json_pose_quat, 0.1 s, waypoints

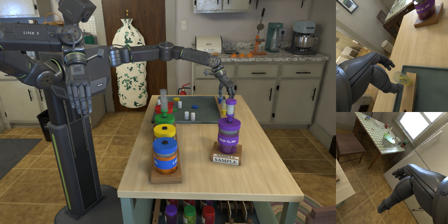R 478 -308 1185, 0 0 -100, 79 -62 0, 81, tips 13 -10 103, 18 89 104, 3 90 105, -11 90 102, -24 88 86. L 626 478 985, -1 0 -100, -96 27 1, 47, tips 12 -9 104, 20 -69 106, 5 -69 105, -8 -34 55, -18 -33 50. Base. Camera 1059 -750 1447, -51 77 -39, 84 54 -2
{"right": {"position": [0.478, -0.308, 1.185], "rotation": [0.001, -0.899, -0.437, -0.002], "gripper": 0.081, "thumb": [0.013, -0.010, 0.103], "index": [0.018, 0.089, 0.104], "middle": [0.003, 0.090, 0.105], "ring": [-0.011, 0.090, 0.102], "little": [-0.024, 0.088, 0.086]}, "left": {"position": [0.626, 0.478, 0.985], "rotation": [0.001, 0.604, -0.797, -0.004], "gripper": 0.047, "thumb": [0.012, -0.009, 0.104], "index": [0.020, -0.069, 0.106], "middle": [0.005, -0.069, 0.105], "ring": [-0.008, -0.034, 0.055], "little": [-0.018, -0.033, 0.050]}, "base": [0.000, 0.000, 0.000]}

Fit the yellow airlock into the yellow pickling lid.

{"right": {"rotation": [0.001, -0.897, -0.443, 0.000]}, "left": {"position": [0.625, 0.479, 0.961], "gripper": 0.038, "thumb": [0.012, -0.015, 0.104], "index": [0.020, -0.064, 0.106], "middle": [0.005, -0.064, 0.105], "ring": [-0.008, -0.034, 0.054]}}
